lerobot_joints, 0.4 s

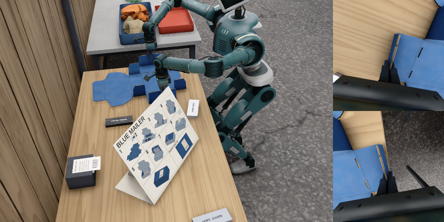R joints 113 37 -124 91 -71 71 -135, 507 -213 48, 1 1 -100, 0 -100 -1, 3. L joints 104 40 -110 92 -80 79 -130, 503 203 47, 1 0 -100, 1 -100 0, 3. Torso joints 256. Base. Camera 698 1654 1086, -11 -78 -62, -98 18 -5
{"right_j1.pos": 113.3, "right_j2.pos": 37.4, "right_j3.pos": -123.7, "right_j4.pos": 90.8, "right_j5.pos": -71.1, "right_j6.pos": 71.1, "right_j7.pos": -135.3, "right_grip.pos": 2, "left_j1.pos": 104.0, "left_j2.pos": 39.9, "left_j3.pos": -109.6, "left_j4.pos": 91.8, "left_j5.pos": -79.8, "left_j6.pos": 79.0, "left_j7.pos": -130.2, "left_grip.pos": 3, "t1.pos": 256.2, "forward.pos": 0.0, "left.pos": 0.0, "turn_left.pos": 0.0}

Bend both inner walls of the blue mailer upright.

{"right_j1.pos": 115.4, "right_j2.pos": 31.5, "right_j3.pos": -125.0, "right_j4.pos": 90.5, "right_j5.pos": -72.8, "right_j6.pos": 75.7, "right_j7.pos": -130.4, "right_grip.pos": 0, "left_j1.pos": 106.3, "left_j2.pos": 34.2, "left_j3.pos": -111.1, "left_j4.pos": 91.0, "left_j5.pos": -81.5, "left_j6.pos": 84.2, "left_j7.pos": -125.8, "left_grip.pos": 0, "t1.pos": 254.6, "forward.pos": 0.1, "left.pos": 0.0, "turn_left.pos": 0.0}
